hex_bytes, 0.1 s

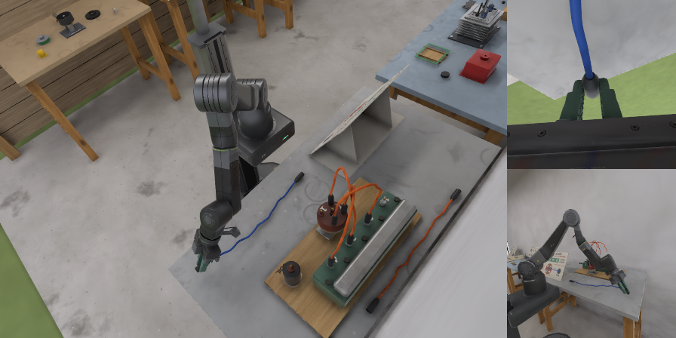R -320 1054 389, -39 85 -37, 47 -16 -87, 19. Base. Camera 1976, -11 80 59, 99 14 0

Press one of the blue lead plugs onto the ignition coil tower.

86782E7968078538E3FFF800800800
